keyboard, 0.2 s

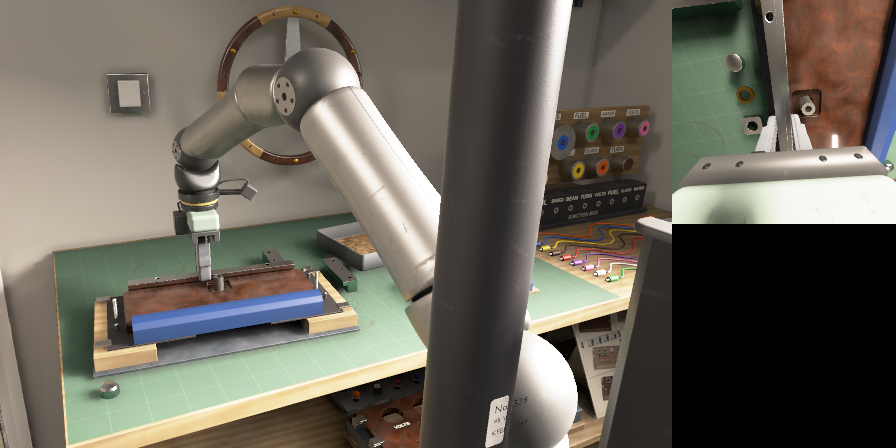R -230 416 936, 0 100 0, 37 0 -93, 20. Base. Camera 1333, 1 32 95, 100 -2 0

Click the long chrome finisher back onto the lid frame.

> f6 x20
